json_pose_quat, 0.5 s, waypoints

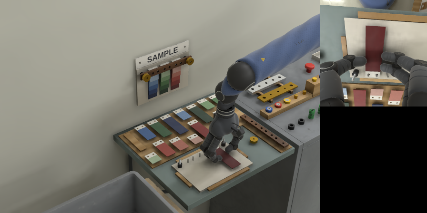R 592 -78 19, 0 0 -100, 12 99 0, 32, tips 0 -28 158, 15 26 160, -15 27 160. Base. Camera -318 1038 1225, 61 -55 -57, -67 -74 0
{"arm": {"position": [0.592, -0.078, 0.019], "rotation": [0.002, -0.058, -0.998, 0.001], "gripper": 0.032, "thumb": [0.000, -0.028, 0.158], "index": [0.015, 0.026, 0.160], "middle": [-0.015, 0.027, 0.160]}, "base": [0.000, 0.000, 0.000]}

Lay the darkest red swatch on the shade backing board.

{"arm": {"position": [0.593, -0.079, 0.014], "rotation": [0.001, -0.058, -0.998, 0.000], "gripper": 0.038, "thumb": [0.000, -0.031, 0.158], "index": [0.015, 0.029, 0.160], "middle": [-0.015, 0.029, 0.160]}}
